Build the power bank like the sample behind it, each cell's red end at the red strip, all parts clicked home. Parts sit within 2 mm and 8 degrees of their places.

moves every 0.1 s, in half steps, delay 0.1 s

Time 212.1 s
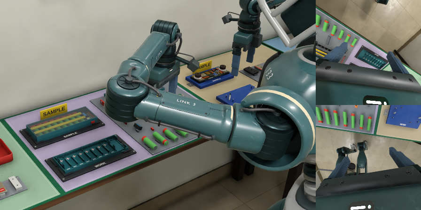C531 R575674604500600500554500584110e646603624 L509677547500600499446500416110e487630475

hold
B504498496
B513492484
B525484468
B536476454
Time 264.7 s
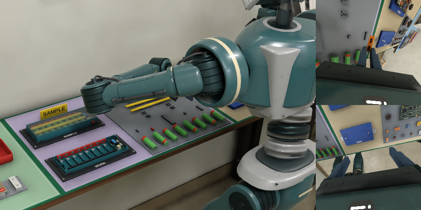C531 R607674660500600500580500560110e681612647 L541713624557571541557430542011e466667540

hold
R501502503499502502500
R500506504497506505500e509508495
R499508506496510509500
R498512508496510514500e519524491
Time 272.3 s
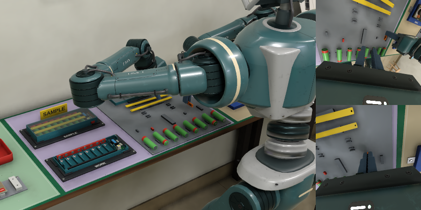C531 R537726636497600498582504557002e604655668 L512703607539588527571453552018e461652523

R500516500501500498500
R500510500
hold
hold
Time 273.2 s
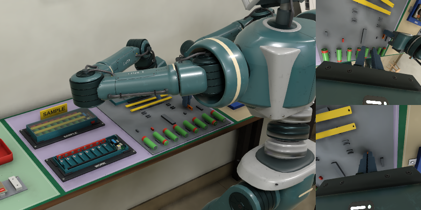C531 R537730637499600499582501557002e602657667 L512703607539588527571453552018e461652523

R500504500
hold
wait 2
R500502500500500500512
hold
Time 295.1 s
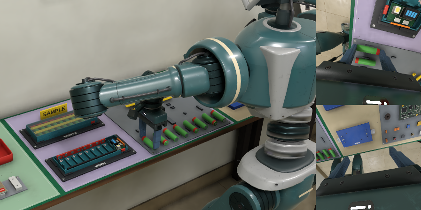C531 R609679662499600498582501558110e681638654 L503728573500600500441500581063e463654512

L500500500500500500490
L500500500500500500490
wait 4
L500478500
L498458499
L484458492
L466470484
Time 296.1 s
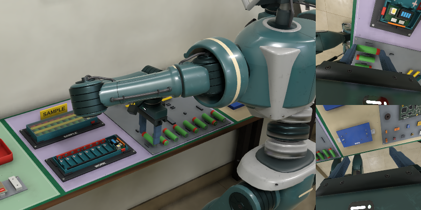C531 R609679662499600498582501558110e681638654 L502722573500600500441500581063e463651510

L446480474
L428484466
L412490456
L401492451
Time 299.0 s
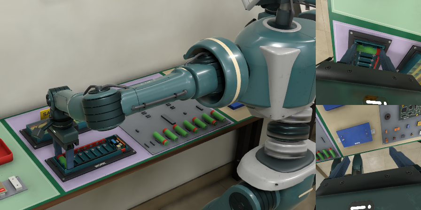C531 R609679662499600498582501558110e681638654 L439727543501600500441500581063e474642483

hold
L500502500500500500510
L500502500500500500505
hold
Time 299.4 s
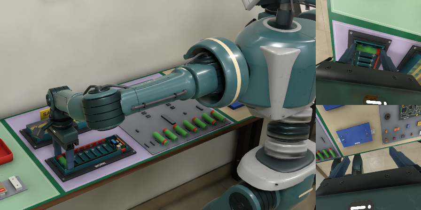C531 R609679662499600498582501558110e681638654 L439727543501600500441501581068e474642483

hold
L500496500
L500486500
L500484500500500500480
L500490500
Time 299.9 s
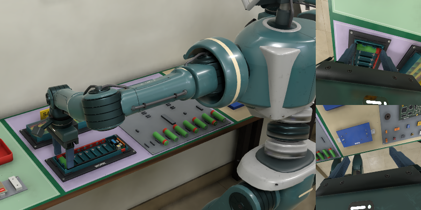C531 R609679662499600498582501558110e681638654 L439725543501600500441501581059e474642483

hold
hold
L499506502
L501516503
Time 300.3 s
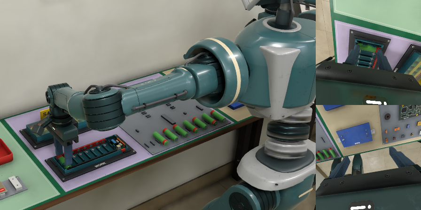C531 R609679662499600498582501558110e681638654 L439725543501600500441501581048e474642483

L502524501
L502530501
L502534501
L502536501
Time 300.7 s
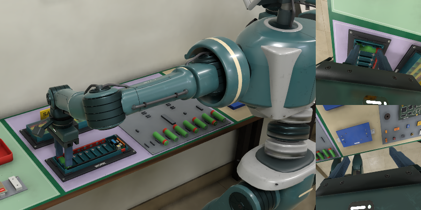C531 R610679662499600499581502558110e681638654 L439726544500600500441500581048e474642484

hold
hold
L502510501
L504486502501504498500
L514476507501520498500
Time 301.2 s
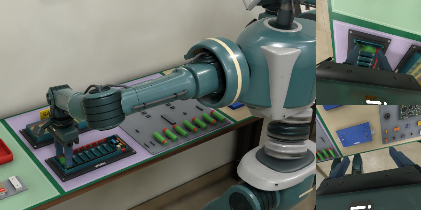C531 R609679662499600498582501558110e681638654 L439726544501600499441501581048e474642484

L531472514502542501527
L548480525500568500500
L561488531500588500500
L574492539501598498500
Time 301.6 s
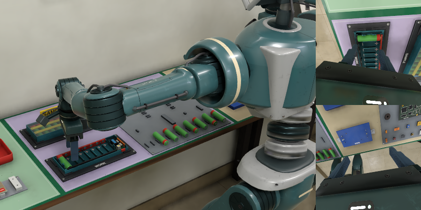C531 R609679662500600499582501558110e681638654 L449721549501600500484501599068e475641482

L582492541500598500500
L585494544500598500500
L587498545500600500500
L587498545501598498500
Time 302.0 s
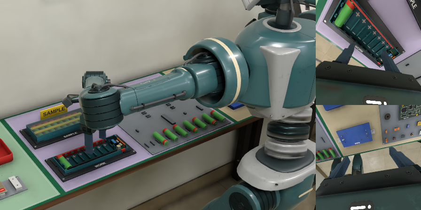C531 R609679662500600498582501558110e681638654 L467720557500600499554500584075e472643486

L589498546501598498500
L587500545500598500500
L587502545500600500500e470518559
L585504544501598498500e473522571
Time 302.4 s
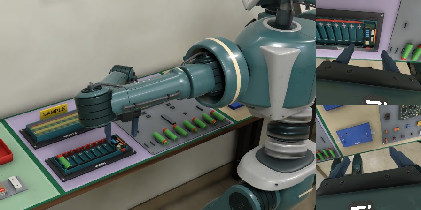C531 R609679662500600499582501558110e681638654 L483719566500600499593500536075e469647492

L585504544501598498500e475526581
L588508544500598500500
L583508544500598500500
L570510535500594500500
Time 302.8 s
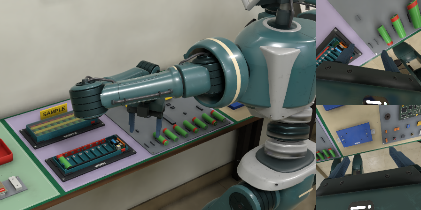C531 R609679662500600499582501558110e681638654 L504721576500600499590500456075e462654514

L552510526501584498500
L534512516501560498500
L519512511500536500500
L508508506500516500500
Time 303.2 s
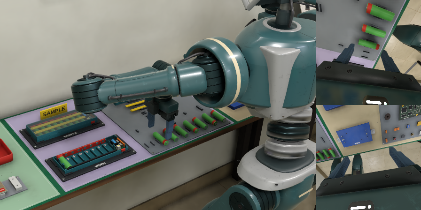C531 R609679662499600499582501558110e681638654 L512723580500600499560499420075e462657525

hold
hold
hold
L500506500
L500514500
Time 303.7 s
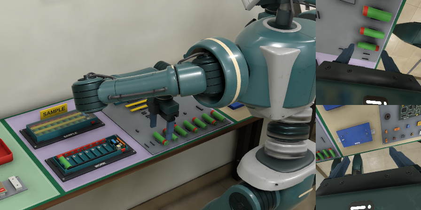C531 R609679662499600498582501558110e681638654 L512724580500600499559499419075e462658525

L500522500e499502502
L501524498
L500516500
hold
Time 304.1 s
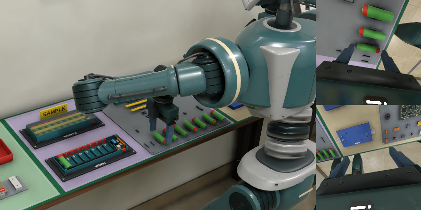C531 R609679662499600498582501558110e681638654 L512727580500600499559499419075e462659526

hold
L500500500500500500460
L500500500500500500460
L500500500500500500460
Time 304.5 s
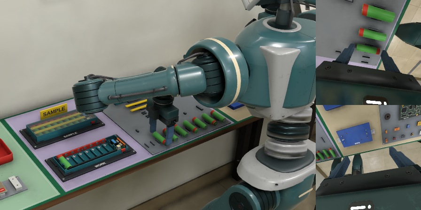C531 R609679662499600498582501558110e681638654 L512728580500600499559499419067e462659526

L500500500500500500460
L500500500500500500490
L500500500500500500490
L500500500500500500490
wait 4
L500478500
L498460499500496500500
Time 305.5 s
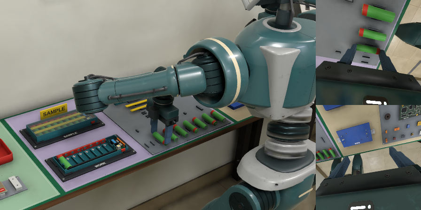C531 R609679662499600498582501558110e681638654 L512728580500600499559499419063e462659526

L487460494500480500500
L473472487500458500500
L457482478500432500500
L443486471500412500500
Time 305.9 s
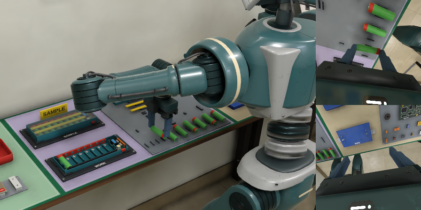C531 R609679662499600498582501558110e681638654 L509721579500600500570499429063e462655522

L430490465500404500500
L421492461500402500500
L418494459500400500500
L419496460500402500500
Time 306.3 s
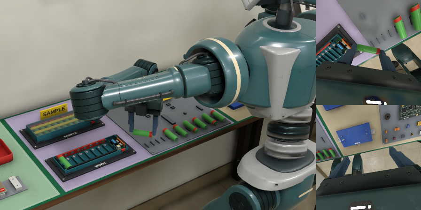C531 R609679662499600498582501558110e681638654 L495718572501600500599499489063e464651504

L418498459497400501500
L418498459497402501500
L418500459500402500500
L416502458502400501500
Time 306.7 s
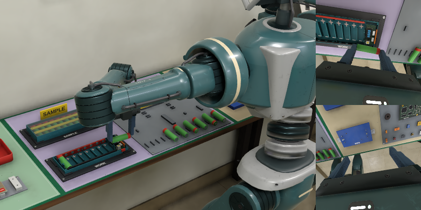C531 R609679662499600498582501558110e681638654 L478718564501600499582500558063e469646491

L418502457499402502500
L418504459499402502500
L419506460500402500500
L421510461500404500500
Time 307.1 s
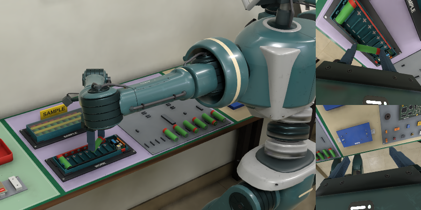C531 R609679662499600498582501558110e681638654 L458719554501600500513500599063e474641483

L436510468499408502500
L454512476499416502500
L470512484500438500500
L482512491500464500500
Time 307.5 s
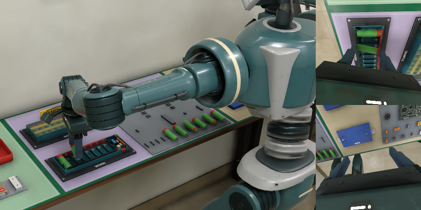C531 R609679662499600498582501558110e681638654 L446721547501600500451501587063e475641482

L491508496500484500500
hold
hold
L502498501500500500500
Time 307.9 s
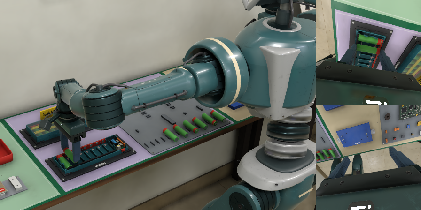C531 R609679662499600498582501558110e681638654 L444723547501600500441501581063e474641483

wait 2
L500500500
hold
L500504500
L500510500
L500514500
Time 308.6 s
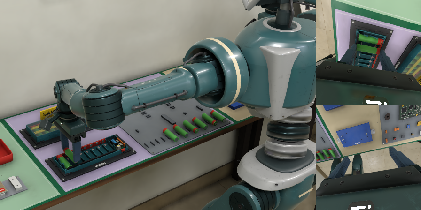C531 R609679662499600498582501558110e681638654 L444723547501600500441500581063e474641483

L501510498
L502508496
L501510498
L500512500
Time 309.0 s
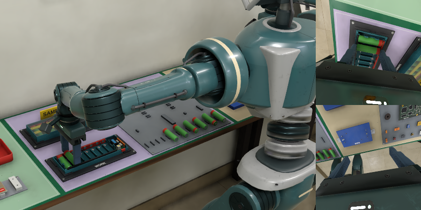C531 R609679662499600498582501558110e681638654 L444725546501600500441500581063e474642483

L499512502
L499508502
hold
hold
L500504500500500500510
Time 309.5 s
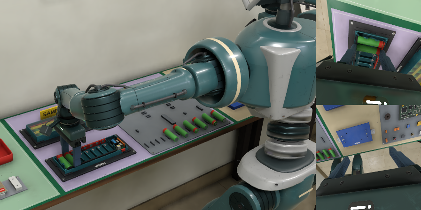C531 R609679662499600499582501558110e681638654 L444727547501600500441501581063e474642484

L500504500500500500505
hold
hold
L501498498
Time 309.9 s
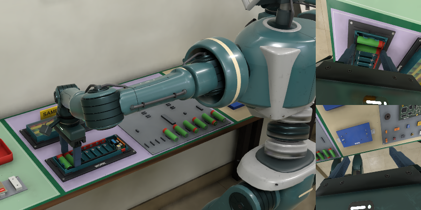C531 R609679662499600498582501558110e681638654 L444727547501600500441500581068e473642484

L501488498
L500482500500500500480
hold
hold
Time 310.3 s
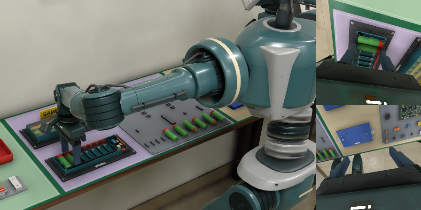C531 R609679662499600498582501558110e681638654 L444725547501600500441501581055e474642483

L500500500
L500506500
L500516500
L499526502
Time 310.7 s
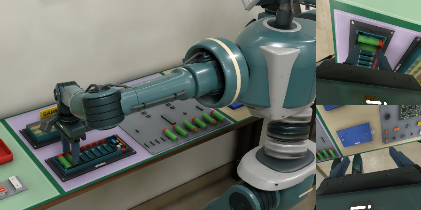C531 R609679662499600498582501558110e681638654 L444725547501600500441501581048e474642483

L499530502
L500534500
L500536500
hold
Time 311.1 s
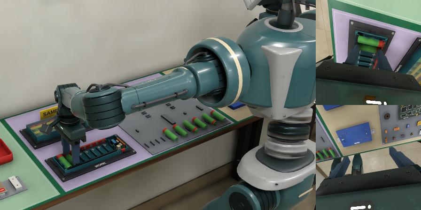C531 R610679662499600499581502558110e681638654 L444726547500600500441500581048e473642484

hold
L500510500
L502486501501504498500
L514476509501520498500
L532472517500542500527
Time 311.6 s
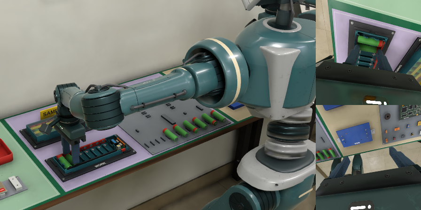C531 R609679662500600498582501558110e681638654 L444726547501600500442501582048e474642484

L552480526500568500500
L563486534500588500500
L580490542502598501500
L587492545500598500500
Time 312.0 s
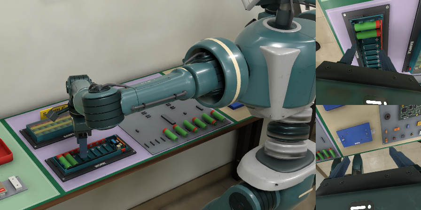C531 R609679662499600499582501558110e681638654 L454721552501600499484501599068e474642484

L592494548501600498500
L592496550501600498500
L592498548500600500500
L592500548500598500500e474530556
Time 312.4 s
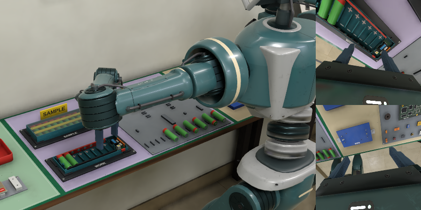C531 R609679662500600499582501558110e681638654 L473719562501600500554500584075e471645489

L592500548501598498500e474530570
L592502550501598498500e474534578
L590504549500598500500e477540586
L592506548500598500500e482540600
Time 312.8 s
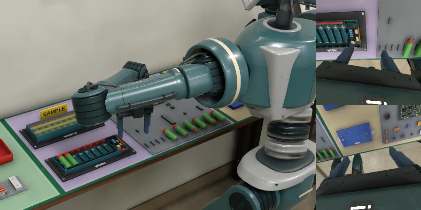C531 R609679662500600498582501558110e681638654 L495719573501600499598499518075e464654508

L591506547501598498500
L589508546501598498500
L573510539500592500500
L553512529500584500500
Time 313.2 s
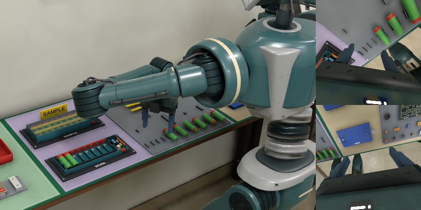C531 R609679662500600499582501558110e681638654 L512721582500600499590499456075e462660525

L535512519500562500500
L522512510501536498500
L509508504501516498500
hold
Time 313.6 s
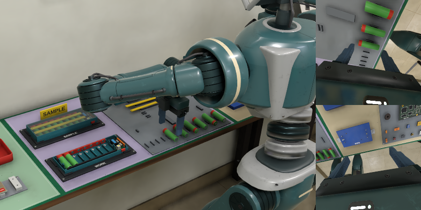C531 R609679662499600499581501558110e681638654 L520723586500600499559499419075e464664536

L500500500
hold
hold
L500506500
L500514500
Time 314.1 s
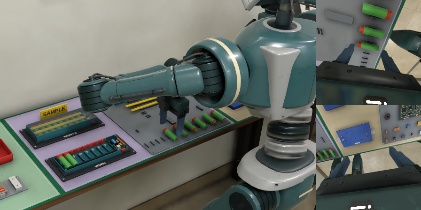C531 R609679662499600498582501558110e681638654 L520723586501600499559499419075e464664536

L500522500
L500524500
L500516500
L500506500
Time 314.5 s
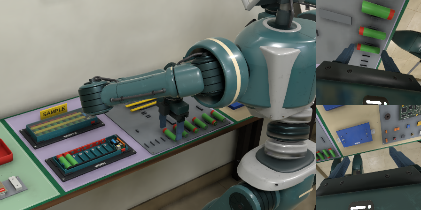C531 R609679662499600498582501558110e681638654 L520728586501600499559499419075e465666536

hold
L500500500500500500460
L500500500500500500460
L500500500500500500460
L500500500500500500460
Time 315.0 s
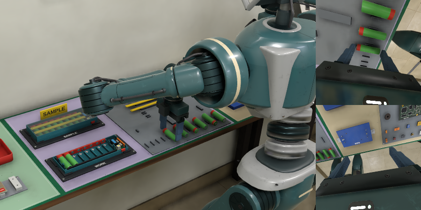C531 R609679662499600498582501558110e681638654 L520728586501600499559499419064e465666536

L500500500500500500490
L500500500500500500490
L500500500500500500490
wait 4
L500478500
L496460498
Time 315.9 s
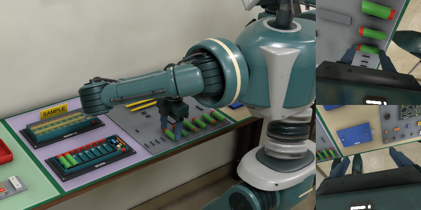C531 R609679662499600498582501558110e681638654 L520727586501600499559499419063e464666536

L482458491
L461470479e487462456
L438478468
L418486457
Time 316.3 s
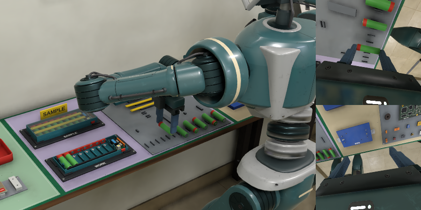C531 R609679662499600498582501558110e681638654 L513720583501600499559499419063e462658527

L400490449
L389492444
L386494442
L384498441
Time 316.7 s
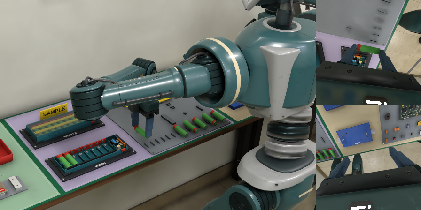C531 R609679662499600498582501558110e681638654 L493718573501600500559499419063e463651507

L382500440
L383502438
L387506440
L388510443
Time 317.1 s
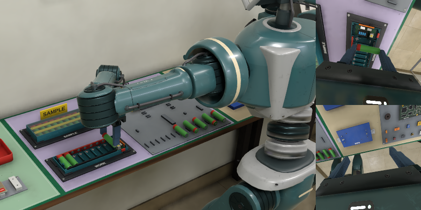C531 R609679662499600498582501558110e681638654 L469718560501600500559499419063e471644489

L407512454
L432512466
L454514476
L472514485
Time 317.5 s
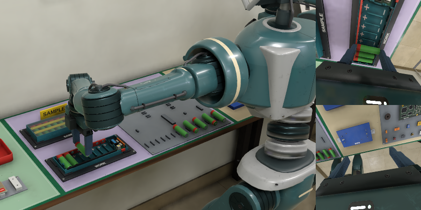C531 R609679662499600498582501558110e681638654 L450721551501600500559499419063e474642483

L488510492
hold
hold
hold
hold
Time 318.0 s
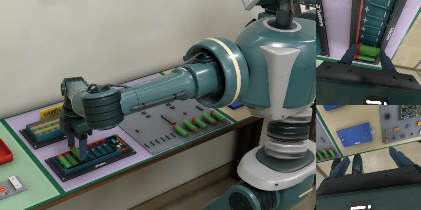C531 R609679662499600498582501558110e681638654 L449722550501600500559499419063e474642484

hold
L501498503
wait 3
L500506500
L500512500
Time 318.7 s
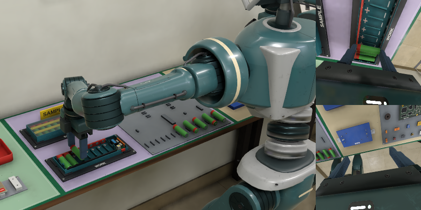C531 R609679662499600498582501558110e681638654 L449722550501600500559499419063e474642484

L501514498
L501510498
L501508498
L500508500
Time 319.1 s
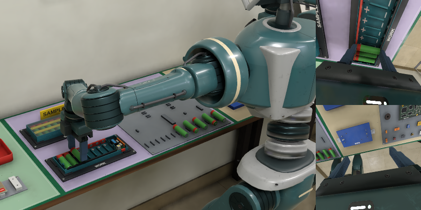C531 R609679662499600498582501558110e681638654 L449725550501600500559499419063e473642484

L500510500
L499510502
hold
L500502500
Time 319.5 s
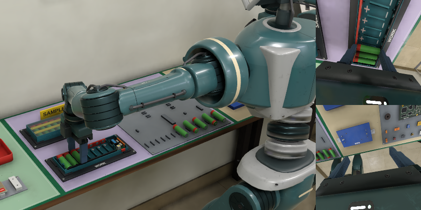C531 R609679662499600498582501558110e681638654 L449727550501600500559499419063e473643485

hold
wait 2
L500502500500500500510
L500502500500500500505
hold
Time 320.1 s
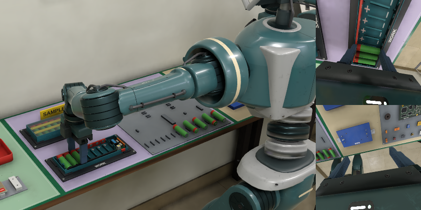C531 R609679662499600498582501558110e681638654 L449727550501600500559500419068e473643485

hold
L502500501
L502490501
L500482500
